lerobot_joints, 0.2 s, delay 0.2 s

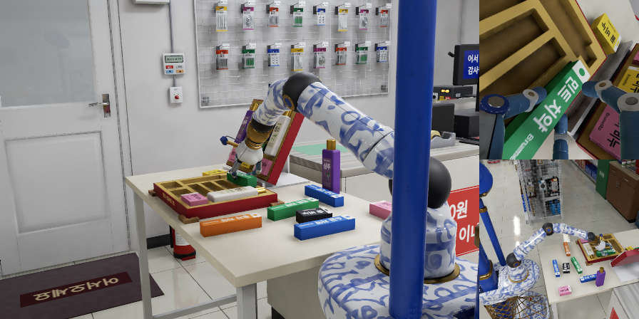R joints -18 55 -33 65 49 30 38, 811 15 75, 64 1 -77, 32 -91 25, 44, tips 0 -26 146, 34 20 147, -20 14 146. Torso joints 439. Base. Camera -565 686 436, 88 -43 -20, -44 -90 -3
{"j1.pos": -18.1, "j2.pos": 55.3, "j3.pos": -32.9, "j4.pos": 65.5, "j5.pos": 49.0, "j6.pos": 29.6, "j7.pos": 37.5, "grip.pos": 31, "thumb_x.pos": 0.0, "thumb_y.pos": -26.1, "thumb_z.pos": 146.3, "index_x.pos": 34.5, "index_y.pos": 19.9, "index_z.pos": 147.0, "middle_x.pos": -19.8, "middle_y.pos": 14.3, "middle_z.pos": 146.4, "t1.pos": 438.7, "forward.pos": 0.0, "left.pos": 0.0, "turn_left.pos": 0.0}

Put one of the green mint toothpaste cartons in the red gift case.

{"j1.pos": -17.5, "j2.pos": 55.6, "j3.pos": -31.7, "j4.pos": 65.6, "j5.pos": 49.8, "j6.pos": 27.4, "j7.pos": 36.2, "grip.pos": 21, "thumb_x.pos": 0.0, "thumb_y.pos": -17.5, "thumb_z.pos": 143.1, "index_x.pos": 34.7, "index_y.pos": 20.1, "index_z.pos": 147.0, "middle_x.pos": -11.1, "middle_y.pos": 3.7, "middle_z.pos": 141.4, "t1.pos": 438.8, "forward.pos": 0.1, "left.pos": 0.1, "turn_left.pos": 0.0}
